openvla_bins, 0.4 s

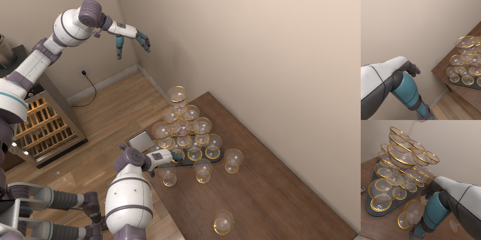R -70 215 1071, 12 58 81, 87 -45 20, 105, tips 22 -5 153, 30 121 155, 5 119 155. L -227 -327 1143, 11 57 81, -95 29 -8, 119, tips 21 13 152, 30 -130 154, 6 -130 154. Camera 1123, -11 -57 -81

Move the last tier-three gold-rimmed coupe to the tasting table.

122 78 73 127 123 120 236 128 128 128 128 128 128 128 129 128 128 128 128 128 128 128 255 128 128 128 128 128 128 128 128 128
